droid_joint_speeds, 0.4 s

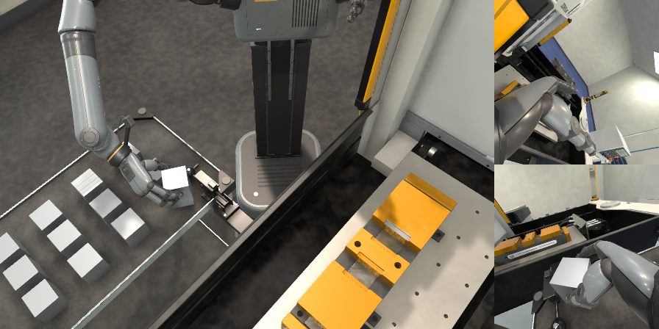R joints 107 87 -141 91 -162 -42 -49, 525 -315 1050, -15 73 -67, 98 18 -2, 57, tips 13 11 123, 27 85 124, 6 86 124, -13 41 57. L joints 11 136 69 142 -90 83 19, 338 63 1456, 85 -53 5, -52 -82 21, 96, tips 17 13 122, 29 -106 124, 6 -107 125, -18 -107 121. Torso joints 759. Camera 1063 -92 1987, -53 -3 -85, 2 100 -5

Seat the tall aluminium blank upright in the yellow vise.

[0.41, -0.24, -0.11, 0.10, 0.16, 0.55, 0.49, 0.56, 0.000, 0.000, 0.000, 0.000, 0.000, 0.000, 0.000, 0.000, 0.000, 0.000, 0.000, 0.000, -0.02, 0.03, -0.01, 0.00, -0.01, -0.02, 0.02, 0.00, 0.000, 0.000, 0.000, 0.000, 0.000, 0.000, 0.000, 0.000, 0.000, 0.000, 0.000, 0.000, 0.003]
